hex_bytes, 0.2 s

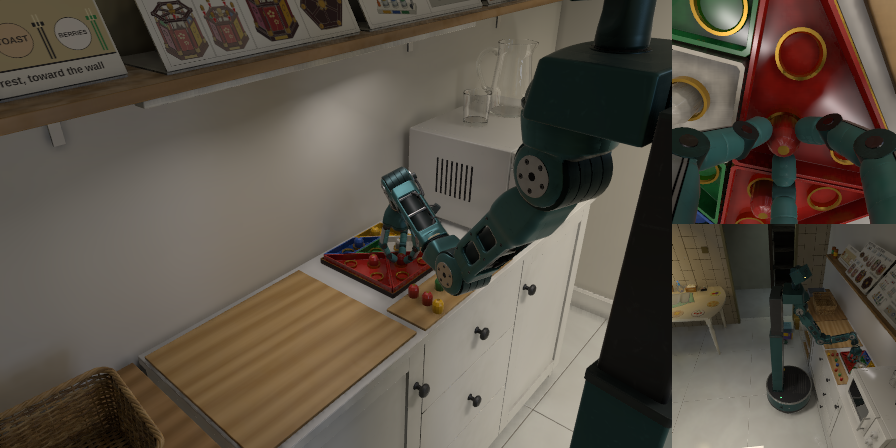R 139 732 1192, 0 100 0, -25 0 -97, 20, tips 0 -19 152, 16 9 152, -16 9 153. Base. Camera 1568, -2 47 88, 100 4 0

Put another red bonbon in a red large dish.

800800800800800800DA58007B781A8568358217AA835821800800800
